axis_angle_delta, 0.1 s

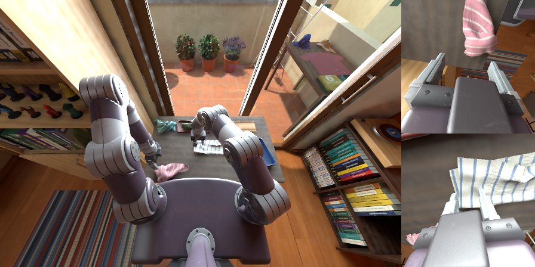R 471 16 53, -1 -2 -100, 0 -100 2, 45. L 303 251 160, 1 0 -100, -100 0 -1, 94. Base. Head 0 57. Camera 13 2 895, 54 0 -84, 0 -100 0

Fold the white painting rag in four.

right position: 0.1 0.2 -0.5; rotation: 0.81 -0.57 0.09 0.1; gripper: 4.0
left position: 0.0 0.0 0.0
base: 0.0 0.0 0.0
head: -0.1 0.0
